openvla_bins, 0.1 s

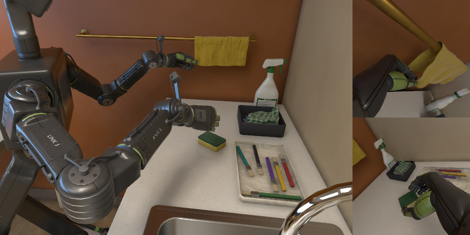R 80 -3 883, -3 13 99, 100 -1 3, 47, tips 15 15 125, 21 77 125, 4 77 125, -13 78 122, -28 80 109. L 88 -272 1276, 97 26 -2, -14 45 -88, 0, tips 15 -40 126, 21 -52 126, 4 -51 126, -13 -47 122, -28 -49 109. Base. Camera 1483, 0 -89 -46

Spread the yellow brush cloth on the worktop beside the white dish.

128 128 128 128 128 128 124 128 128 128 128 128 128 128 128 128 128 128 128 128 128 128 128 128 128 128 128 128 0 129 119 125 128 134 126 128 132 127 128 128 128 128 128 128 128 128 128
